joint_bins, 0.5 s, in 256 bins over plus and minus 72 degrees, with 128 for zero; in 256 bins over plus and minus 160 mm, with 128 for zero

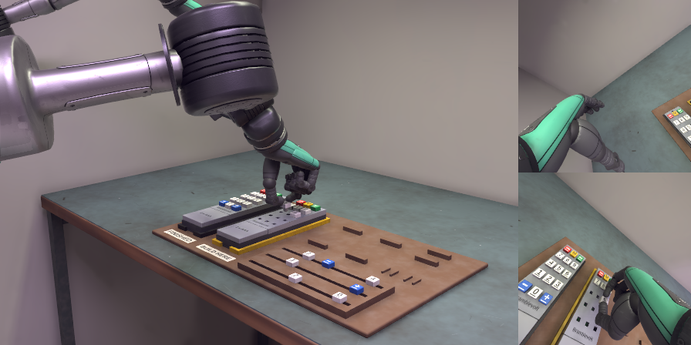R joints 115 35 -115 87 68 -53 66, 657 -138 52, -1 1 -100, 100 -3 -1, 3, tips 18 33 107, 19 58 108, 7 45 64, -10 42 57, -22 41 52. L joints 116 24 -80 61 71 -80 37, 701 126 280, 0 0 -100, -100 0 0, 96, tips 15 12 123, 21 -106 124, 4 -106 125, -13 -107 122, -28 -104 102. Torso joints 180. Base. Camera -55 -800 378, 67 69 -26, 71 -70 -1

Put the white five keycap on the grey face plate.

126 125 129 123 128 129 127 0 128 128 128 128 128 128 128 128 128 128 128 128 128 128 128 128 128 128 128 128 128 128 255 128 128 128 128 128 128 128 128 128 128 128 128 128 128 128 128 128 128 128
